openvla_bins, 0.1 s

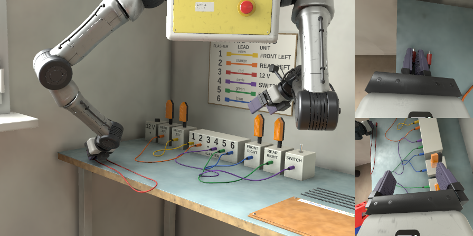R 287 -34 1608, -61 50 62, 72 2 69, 94. L -312 133 1754, -50 43 75, 81 -8 59, 11. Base. Camera 456, 2 -99 -17

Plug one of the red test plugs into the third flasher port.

128 128 128 128 128 128 255 128 123 127 128 128 128 0 128 128 128
